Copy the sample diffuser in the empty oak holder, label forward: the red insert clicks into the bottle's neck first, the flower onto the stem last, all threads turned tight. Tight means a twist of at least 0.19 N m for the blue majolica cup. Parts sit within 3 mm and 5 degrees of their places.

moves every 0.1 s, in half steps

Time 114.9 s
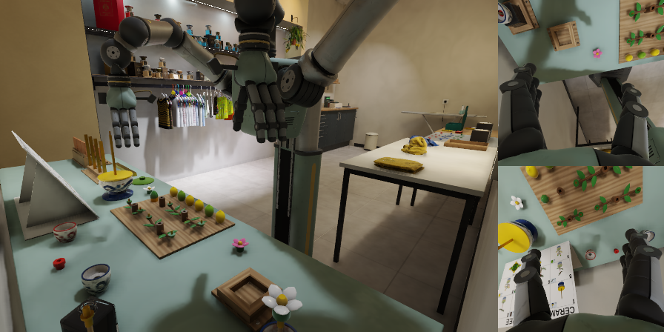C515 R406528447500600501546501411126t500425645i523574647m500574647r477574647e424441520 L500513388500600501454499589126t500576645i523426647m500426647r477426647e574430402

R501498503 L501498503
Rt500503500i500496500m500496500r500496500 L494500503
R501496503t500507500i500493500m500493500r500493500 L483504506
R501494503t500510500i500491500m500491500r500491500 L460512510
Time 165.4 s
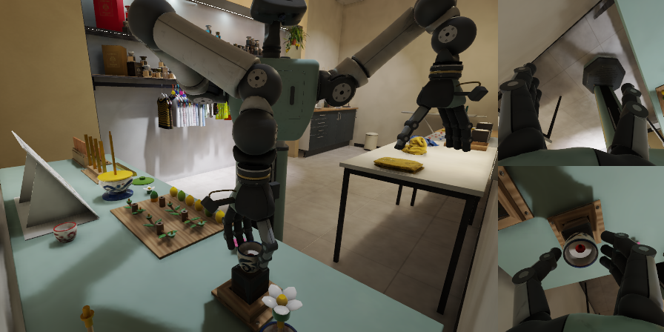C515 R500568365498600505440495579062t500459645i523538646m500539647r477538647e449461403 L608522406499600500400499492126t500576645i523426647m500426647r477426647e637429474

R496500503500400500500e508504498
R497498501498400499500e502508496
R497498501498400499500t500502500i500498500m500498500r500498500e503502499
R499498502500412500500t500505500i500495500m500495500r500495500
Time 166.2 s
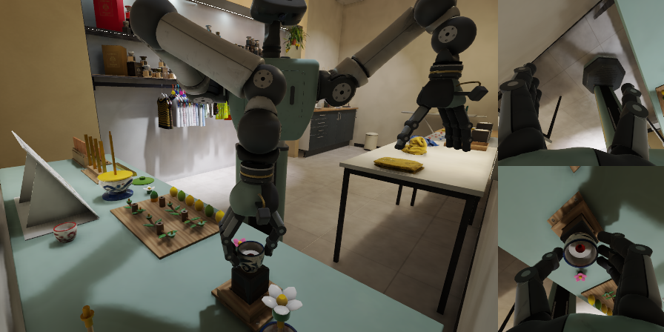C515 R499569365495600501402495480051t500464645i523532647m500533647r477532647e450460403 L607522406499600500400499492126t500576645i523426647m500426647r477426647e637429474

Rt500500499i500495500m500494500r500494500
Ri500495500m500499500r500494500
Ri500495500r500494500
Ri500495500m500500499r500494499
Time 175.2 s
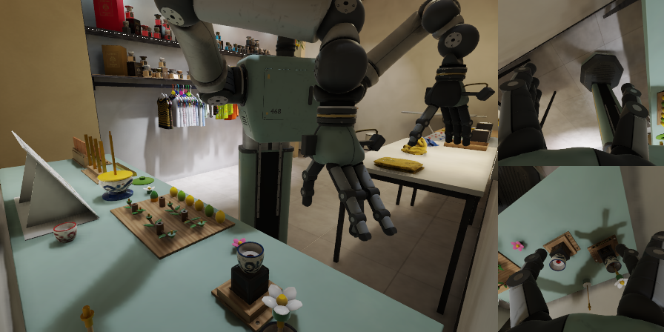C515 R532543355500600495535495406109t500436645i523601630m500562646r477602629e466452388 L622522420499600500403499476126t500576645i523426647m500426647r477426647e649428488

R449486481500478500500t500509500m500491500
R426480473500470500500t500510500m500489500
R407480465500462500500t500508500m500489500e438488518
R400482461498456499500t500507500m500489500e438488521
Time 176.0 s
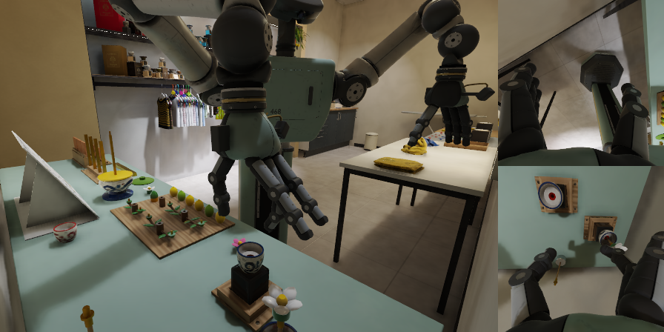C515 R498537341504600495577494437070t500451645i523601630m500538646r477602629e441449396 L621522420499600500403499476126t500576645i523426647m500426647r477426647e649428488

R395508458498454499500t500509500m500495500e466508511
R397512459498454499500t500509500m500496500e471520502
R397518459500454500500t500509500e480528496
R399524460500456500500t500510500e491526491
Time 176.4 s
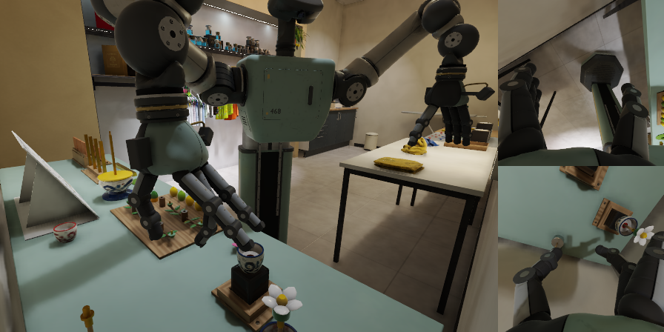C515 R473540330508600498595492471050t500462645i523601630m500530646r477602629e434453398 L621522420499600500403499476126t500576645i523426647m500426647r477426647e649428488

R403526460500456500500t500504499i500501499m500493499r500499501e499532486
R414524466500460500500t500501500m500499500r500501500e508532482
R428526474499468502500t500502500e511532481
R445522479499474502500t500503500i500502498e511530483
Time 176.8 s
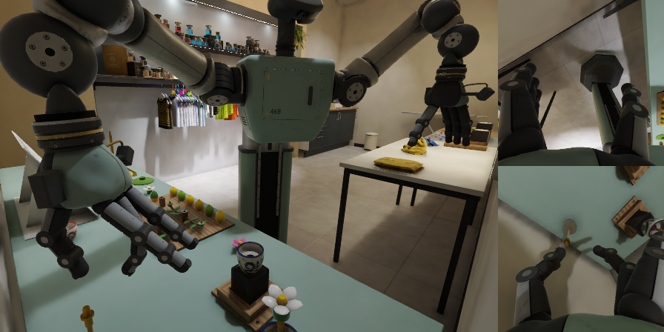C515 R453546322509600500600491500043t500466645i523601631m500527646r477603629e434460395 L621522420499600500403499476126t500576645i523426647m500426647r477426647e649428488

R466516488499482502500e515518485
R481510494499490502500
R494502499m500501500
hold
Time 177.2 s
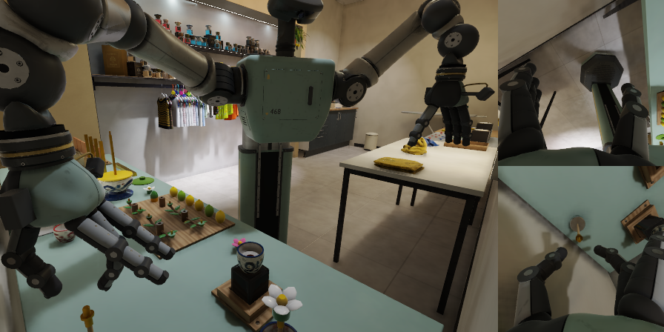C515 R448549320509600501599491509042t500469645i523601631m500528646r477602630e435462393 L621522420499600500403499476126t500576645i523426647m500426647r477426647e649428488

hold
R499498502
hold
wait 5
R503498504
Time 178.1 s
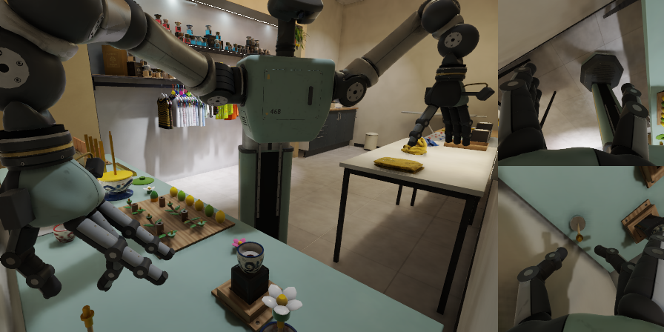C515 R448549320508600501599492509042t500469645i523601631m500529646r477602630e435462393 L621522420499600500403499476126t500576645i523426647m500426647r477426647e649428488

R504498505
hold
hold
hold
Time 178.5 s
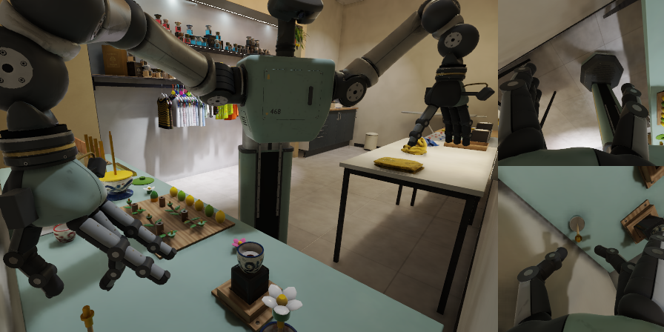C515 R448549320508600501599492509042t500469645i523601631m500529646r477602630e435462393 L621522420499600500403499476126t500576645i523426647m500426647r477426647e649428488

R502512505500494500500t500503500i500502498m500497500
R502530508500490500500t500505500m500495500
R501548507500488500500t500505500e497536489
R501556503499490497500t500505500m500495500e495546488
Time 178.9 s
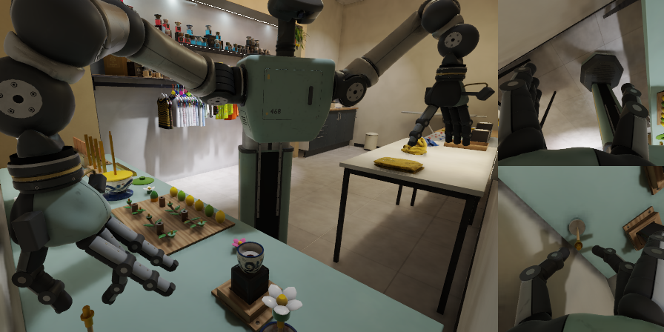C515 R449557321508600502598491516034t500473645i523600631m500525646r477602630e434466392 L621522420499600500403499476126t500576645i523426647m500426647r477426647e649428488

R501548503499494497500t500505500m500495500e500540488
R499528502t500505500m500495500e502526492
R500510504t500505500m500495500
Rt500505500m500495500
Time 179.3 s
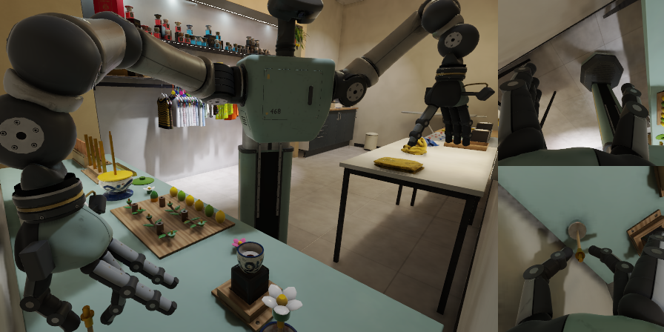C515 R449563321509600502598491517023t500478645i523600631m500519646r477602630e433471392 L621522420499600500403499476126t500576645i523426647m500426647r477426647e649428488

Rt500505500m500495500
R500498500t500505500m500495500
Rt500505500m500495500
R501498503t500505500m500495500
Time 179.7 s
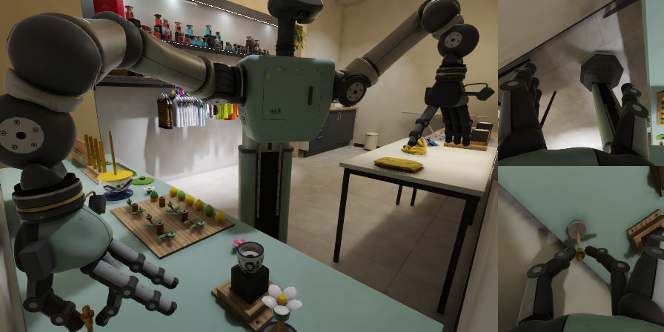C515 R449563320509600501598491517011t500484645i523600631m500513646r477602630e433471391 L621522420499600500403499476126t500576645i523426647m500426647r477426647e649428488

Rt500505500m500495500
Rt500505500m500495500
Rt500501500m500499500
Rt500505498i500501499m500491496r500499500
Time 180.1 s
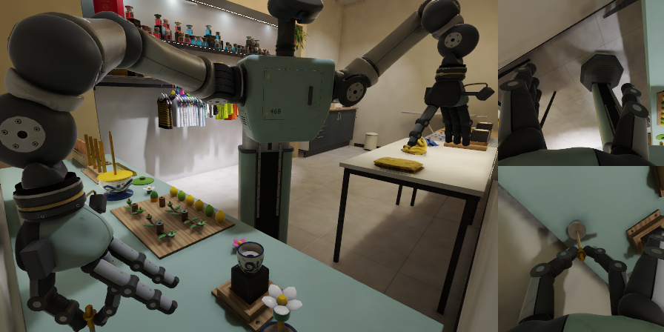C515 R449563321509600501598491517007t500487645i523600631m500511647r477602630e433471392 L621522420499600500403499476126t500576645i523426647m500426647r477426647e649428488

Rt500511495i500498501m500482491r500497503
Rt500515492i500495504m500477487r500494505
Ri500494505m500478488r500494505
Rt500515493i500496503m500478488r500493505
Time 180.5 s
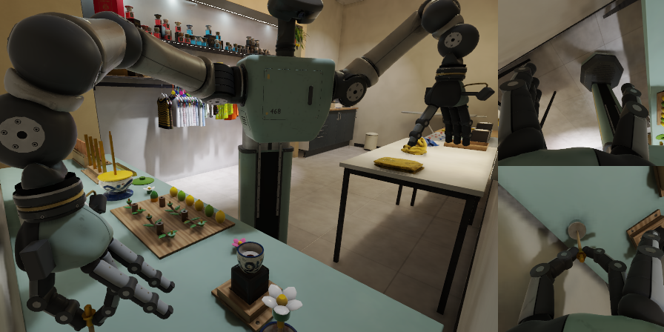C515 R449563320509600501598491517003t500488644i523593638m500509646r477595636e433471392 L621522420499600500403499476126t500576645i523426647m500426647r477426647e649428488

R501496503i500497502r500494504
R501484503i500497502r500496503
R501466503i500497502r500495503
R501436503
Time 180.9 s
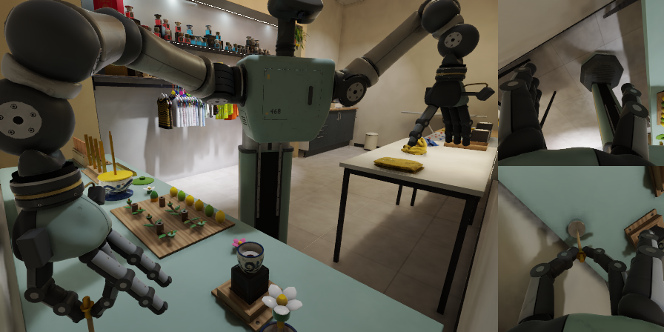C515 R449558321509600502598491517003t500488644i523589640m500509646r477588641e433470392 L621522420499600500403499476126t500576645i523426647m500426647r477426647e649428488

R505412507
R521414521i500498501r500497501
R540424536r500497502
R563442555502502501500r500496502e484462525
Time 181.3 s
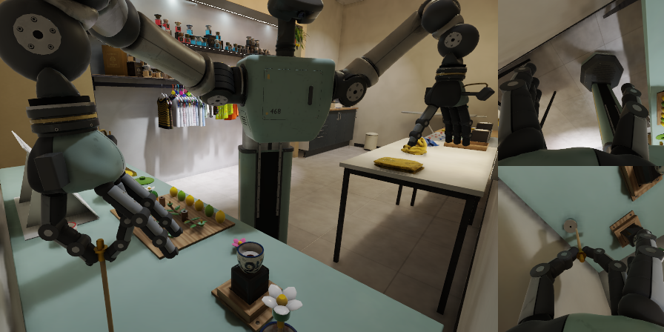C515 R455540326509600501598491517003t500488644i523587641m500509646r477584643e431461396 L621522420499600500403499476126t500576645i523426647m500426647r477426647e649428488

R578460570i500498501r500496502e483462527
R586468577502502501500i500497502r500498501e486464526
R588468580503502499500r500498501e495464522
R588470580e500472516
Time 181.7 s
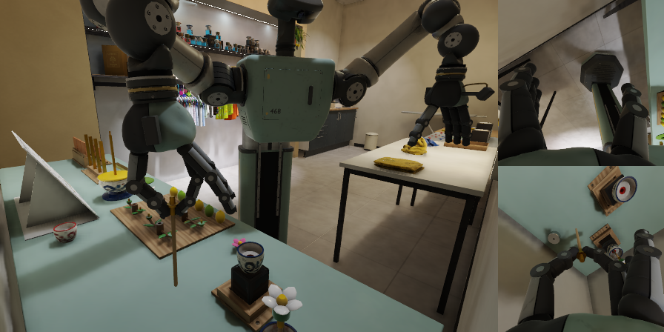C515 R473533342508600502598492516003t500488644i523584643m500509646r477581644e427453402 L621522420499600500403499476126t500576645i523426647m500426647r477426647e649428488

R589470579501502498500i500500499e507470513
R588470576501504498500e515466510
R585474574i500500499e518472505
R571484566i500496502e517486498
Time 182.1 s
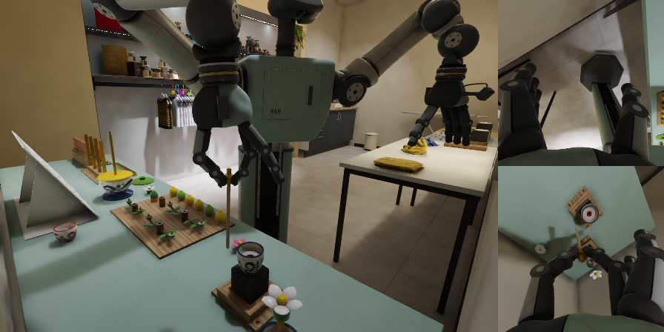C515 R492528359508600502599492514003t500488644i523583642m500509646r477580645e429446405 L621522420499600500403499476126t500576645i523426647m500426647r477426647e649428488

R556494551i500494503e515494494
R538502535e513498493
R521504521501502498500
R509502509
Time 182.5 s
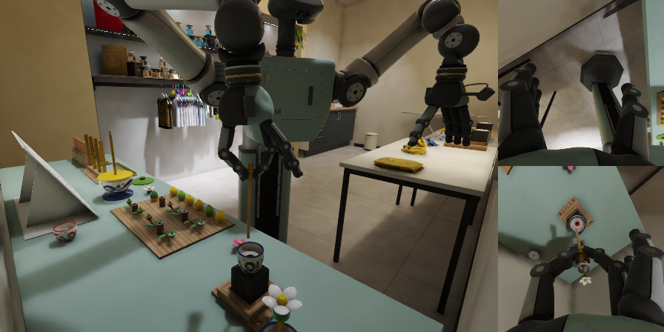C515 R499528365509600502599491513003t500488644i523578645m500509646r477580645e431445404 L621522420499600500403499476126t500576645i523426647m500426647r477426647e649428488

R501500503501500498500
hold
hold
hold
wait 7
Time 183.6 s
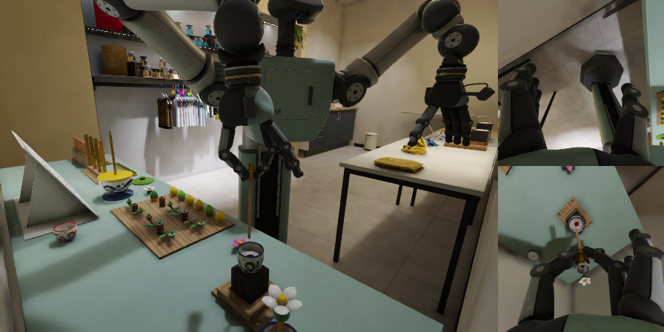C515 R499528365509600502599491513003t500488644i523578645m500509646r477580645e431445404 L621522420499600500403499476126t500576645i523426647m500426647r477426647e649428488

R500520504503500499500
R499540506504500497500
R497548505
R498542504
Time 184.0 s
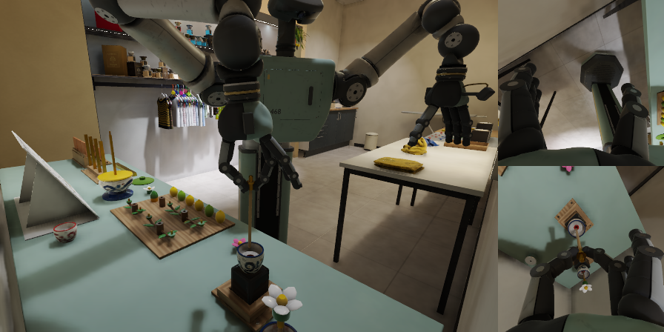C515 R499535366510599504599489513003t500488644i523578645m500509646r477580645e430449402 L621522420499600500403499476126t500576645i523426647m500426647r477426647e649428488

R501530503
R500516500
R501510498
R501508498
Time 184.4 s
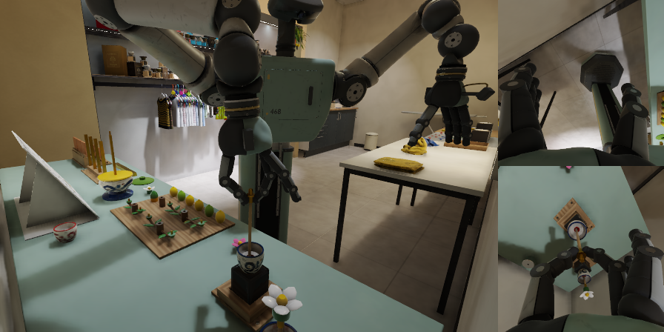C515 R499541365510599504599489513003t500488644i523578645m500509646r477580645e430452400 L621522420499600500403499476126t500576645i523426647m500426647r477426647e649428488

R500508500
R498506504
R498502504
hold
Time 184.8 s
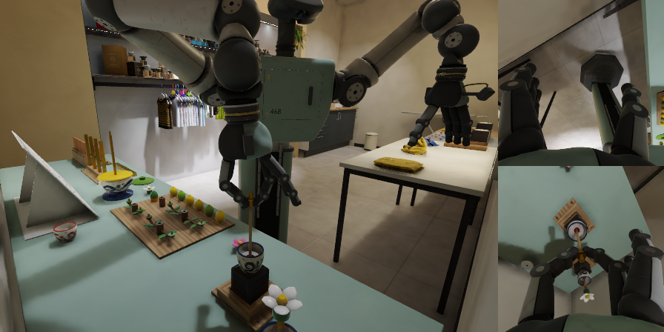C515 R499542365510599504599489513003t500488644i523578645m500509646r477580645e430452400 L621522420499600500403499476126t500576645i523426647m500426647r477426647e649428488

hold
R499512502e505500496
R499530502e505508491
R499548502e505520487
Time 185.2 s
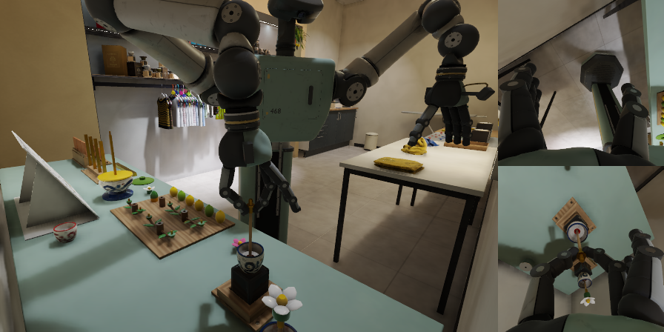C515 R499547365510599504599489513003t500488644i523578645m500509646r477580645e431453399 L621522420499600500403499476126t500576645i523426647m500426647r477426647e649428488

R499560502e504528484
R499558502
R499548502e500536484
R499532502e498532487
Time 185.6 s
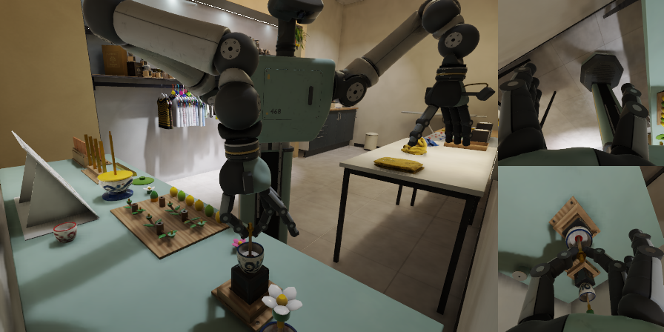C515 R499559365510599504599489513003t500488644i523578645m500509646r477580645e431460396 L621522420499600500403499476126t500576645i523426647m500426647r477426647e649428488

R498520504e498524492
hold
hold
hold
R499504502
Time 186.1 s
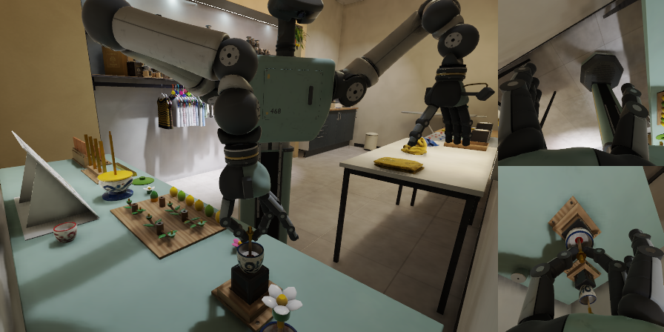C515 R499560365510599504599489513003t500488644i523578645m500509646r477580645e430463395 L621522420499600500403499476126t500576645i523426647m500426647r477426647e649428488

Rt500514494m500480490
Rt500503500i500504498m500489496r500503498
Rt500480507i500512493m500516506r500511494
Rt500457507i500520488m500539507r500514492
Rt500446502i500518488m500556502r500513491
